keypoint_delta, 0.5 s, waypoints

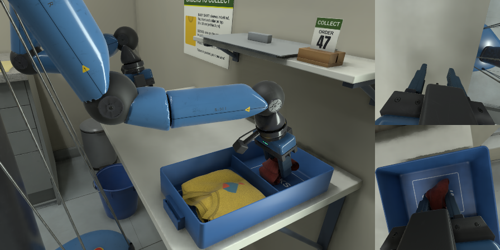R 247 398 568, 34 92 18, 47 0 -88, 36. L -136 332 804, 23 97 -11, -90 17 -39, 50. Base. Camera 1257, 1 44 90, 100 -1 0

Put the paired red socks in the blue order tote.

R509503505471510491475510483 L500500500 B500500500
